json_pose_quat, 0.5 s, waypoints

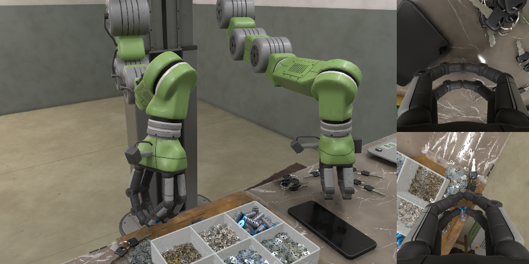R 578 -380 809, 14 -26 -96, -88 -47 0, 0, tips 18 -5 146, 18 8 146, -18 13 146, -18 -13 147. L 688 9 775, 9 10 -99, -70 71 1, 0, tips 18 9 131, 18 -7 131, -18 -6 131, -18 6 131. Camera 1055 -592 1185, -77 51 -38, 55 84 0
{"right": {"position": [0.578, -0.380, 0.809], "rotation": [0.077, 0.849, -0.508, 0.128], "gripper": 0.000, "thumb": [0.018, -0.005, 0.146], "index": [0.018, 0.008, 0.146], "middle": [-0.018, 0.013, 0.146], "ring": [-0.018, -0.013, 0.147]}, "left": {"position": [0.688, 0.009, 0.775], "rotation": [0.061, -0.379, 0.923, 0.029], "gripper": 0.000, "thumb": [0.018, 0.009, 0.131], "index": [0.018, -0.007, 0.131], "middle": [-0.018, -0.006, 0.131], "ring": [-0.018, 0.006, 0.131]}}

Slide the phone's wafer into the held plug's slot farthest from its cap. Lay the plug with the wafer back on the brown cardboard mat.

{"right": {"position": [0.580, -0.376, 0.811], "rotation": [0.075, 0.853, -0.500, 0.128], "thumb": [0.018, -0.003, 0.145], "index": [0.018, 0.005, 0.145], "middle": [-0.018, 0.008, 0.145], "ring": [-0.018, -0.009, 0.145]}, "left": {"position": [0.685, 0.009, 0.778], "rotation": [0.078, -0.368, 0.927, 0.019], "thumb": [0.018, 0.007, 0.130], "index": [0.018, -0.003, 0.129], "middle": [-0.018, -0.003, 0.129], "ring": [-0.018, 0.003, 0.129]}}
